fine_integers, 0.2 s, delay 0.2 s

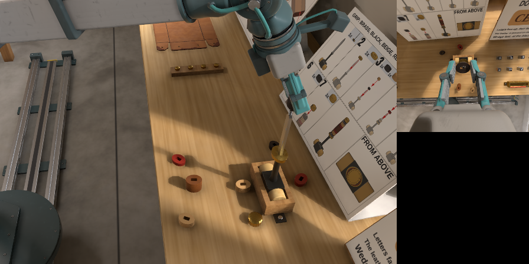R 833 -320 277, 42 -1 -91, -1 -100 0, 32. Camera 570 -795 703, 13 69 -71, 99 -17 2
83284,-32037,27654,30623,-96,6762,3163

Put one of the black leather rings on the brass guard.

83020,-32108,26784,30602,-94,6766,2587
